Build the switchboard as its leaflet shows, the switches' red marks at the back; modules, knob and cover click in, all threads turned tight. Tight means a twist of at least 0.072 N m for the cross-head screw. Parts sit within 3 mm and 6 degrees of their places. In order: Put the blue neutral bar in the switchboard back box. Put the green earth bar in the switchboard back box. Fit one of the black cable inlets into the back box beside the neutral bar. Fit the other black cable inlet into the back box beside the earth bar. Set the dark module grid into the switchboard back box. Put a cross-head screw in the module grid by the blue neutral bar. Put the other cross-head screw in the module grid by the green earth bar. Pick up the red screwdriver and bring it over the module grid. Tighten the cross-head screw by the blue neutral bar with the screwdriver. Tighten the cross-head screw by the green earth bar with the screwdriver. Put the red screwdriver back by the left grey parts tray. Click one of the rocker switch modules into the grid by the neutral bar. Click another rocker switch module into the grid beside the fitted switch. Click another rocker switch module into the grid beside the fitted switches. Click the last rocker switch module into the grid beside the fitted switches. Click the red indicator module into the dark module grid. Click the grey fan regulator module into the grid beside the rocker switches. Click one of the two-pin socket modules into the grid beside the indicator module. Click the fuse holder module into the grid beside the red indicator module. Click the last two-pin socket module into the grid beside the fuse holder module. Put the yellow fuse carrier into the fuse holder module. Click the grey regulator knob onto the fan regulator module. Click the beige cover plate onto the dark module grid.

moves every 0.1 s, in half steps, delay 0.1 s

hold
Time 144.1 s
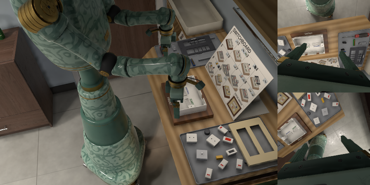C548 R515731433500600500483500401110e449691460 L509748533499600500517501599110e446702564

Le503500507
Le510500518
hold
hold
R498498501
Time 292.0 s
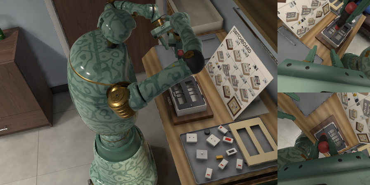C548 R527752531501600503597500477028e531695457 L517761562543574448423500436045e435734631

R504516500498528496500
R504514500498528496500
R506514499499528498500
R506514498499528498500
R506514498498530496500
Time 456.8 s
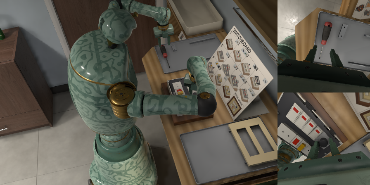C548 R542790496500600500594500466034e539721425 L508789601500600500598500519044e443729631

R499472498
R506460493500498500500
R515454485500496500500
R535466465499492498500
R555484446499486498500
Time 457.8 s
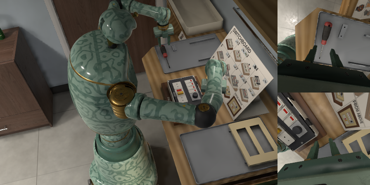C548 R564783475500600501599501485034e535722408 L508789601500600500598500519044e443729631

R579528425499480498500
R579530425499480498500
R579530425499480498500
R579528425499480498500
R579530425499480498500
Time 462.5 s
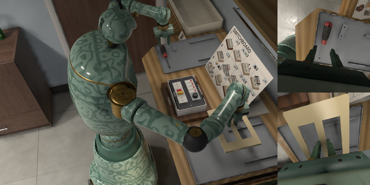C548 R572782447501600500598499519020e526725391 L508789601500600500598500519044e443729631

R436488593
R436494595
R435498596501502502500
R434498594
R436498593
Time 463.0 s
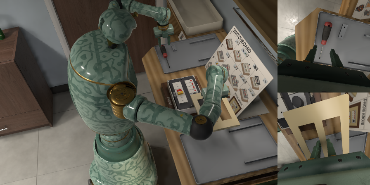C548 R556781472501600500598499518020e533722403 L508789601500600500598500519044e443729631

R436498593
R436500593
R436500593
R437498592500502500500
R439500587
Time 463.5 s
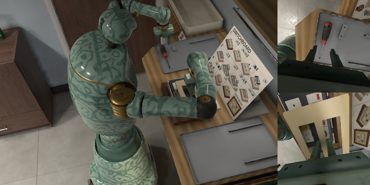C548 R539781497501600499598500518020e539719425 L508789601500600500598500519044e443729631

R450508572
R464514553
R480516528
R491514510
R498508501
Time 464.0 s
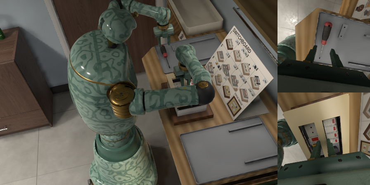C548 R531784509500600500599500517020e539720438 L508789601500600500598500519044e443729631

R499502498
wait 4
R499500498
hold
hold
hold
R500506500
R503514501501500502500
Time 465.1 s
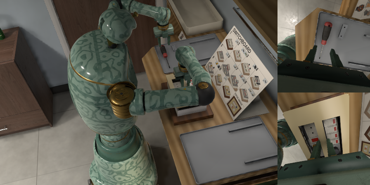C548 R531785509500600500599500517020e540721438 L508789601500600500598500519044e443729631

R501518502
R500518500
R498512501
R500508500
hold
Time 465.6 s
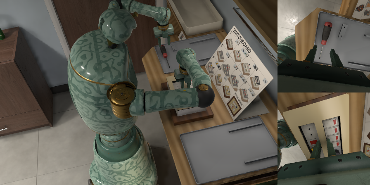C548 R531789509499600500599501517020e539724438 L508789601500600500598500519044e443729631

hold
hold
R497500499
hold
R497502499499500498500
R497504499
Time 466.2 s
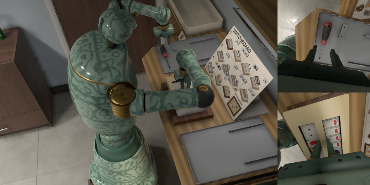C548 R531790509500600500599500517020e539725438 L508789601500600500598500519044e443729631

hold
R500500500
hold
hold
R500498500502500499510
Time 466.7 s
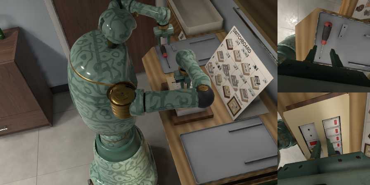C548 R531791509500600500599500517020e539725438 L508789601500600500598500519044e443729631

R500498500502500499509
hold
hold
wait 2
R497498499498500501471
R497496499
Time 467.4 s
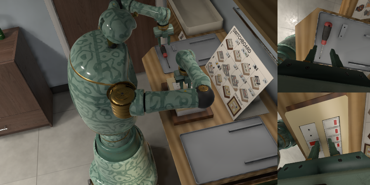C548 R531790509500600500599500517014e539725438 L508789601500600500598500519044e443729631

R497496499500498500500
hold
hold
hold
R502506499
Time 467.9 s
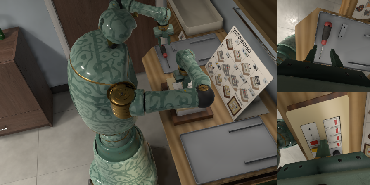C548 R531790509500600500598500518000e539725438 L508789601500600500598500519044e443729631

R503514501
R500518500
R500520500
R500522500
hold
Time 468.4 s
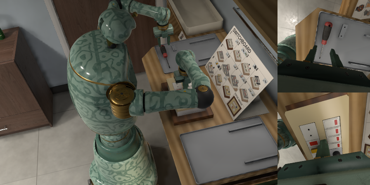C548 R531791509501600500598499518000e539726438 L508788601500600500598500519044e443729631

R500508500
R500498500
R500496500
hold
hold
hold
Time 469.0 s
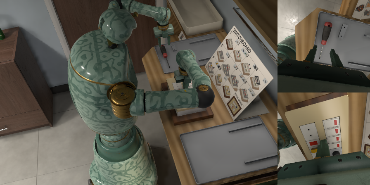C548 R531791509500600500598500518000e539725438 L508789601500600500598500519044e443729631

R500478500
R500456500
R498446501500502500500
R497450499
R499468498
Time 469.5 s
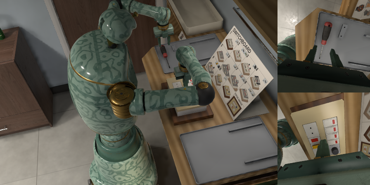C548 R531782509500600500599500517000e539718438 L508789601500600500598500519044e443729631

hold
hold
hold
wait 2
R503498486500500500540
R507494466500500500540
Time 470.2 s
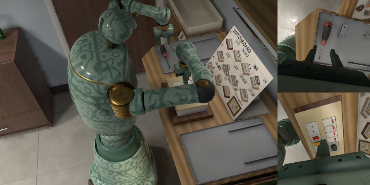C548 R531779509500600500598500517000e539717437 L508789601500600500598500519044e443729631

R514490437500500500540
R518486416500500500540
R523484401500500500530
R524484394
R523484392
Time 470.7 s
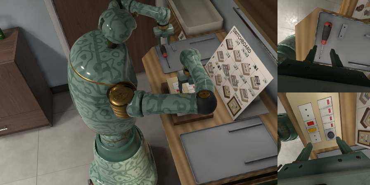C548 R536776489500600501599499517080e536715414 L508789601500600499598500519044e443729631

R523484392
R523484396
R520484404
R515488428
R511492454
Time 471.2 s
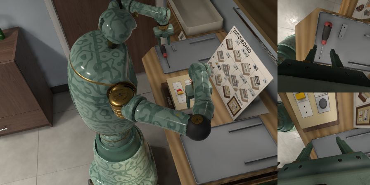C548 R542772462500600501599499517080e525715390 L508789601500600500598500519044e443729631

R505496476
hold
hold
hold
R500500500
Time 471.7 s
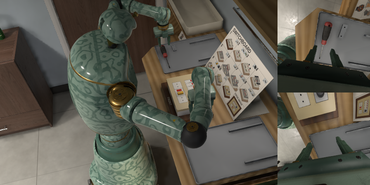C548 R542772458500600500598500517080e524715388 L508789601500600500598500519044e443729631

hold
R500500500
hold
hold
R498500501
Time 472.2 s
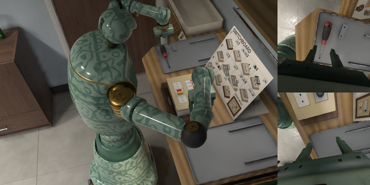C548 R543772458500600500598500517080e524715388 L508789601500600500598500519044e443729631

done
